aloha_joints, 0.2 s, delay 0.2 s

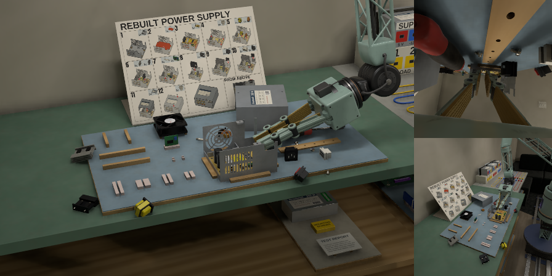R joints -19 52 140 112 73 -10, 490 472 49, -1 93 -36, -100 0 3, 14. Torso joints 67. Base. Camera -869 1013 816, 85 -24 -46, -29 -96 -3
[-0.327, 0.904, 2.440, 1.957, 1.274, -0.175, 0.08, 0.067, 0.000, 0.000, 0.000]

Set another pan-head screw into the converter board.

[-0.259, 0.849, 2.408, 1.778, 1.186, -0.101, 0.08, 0.067, 0.000, 0.000, 0.000]
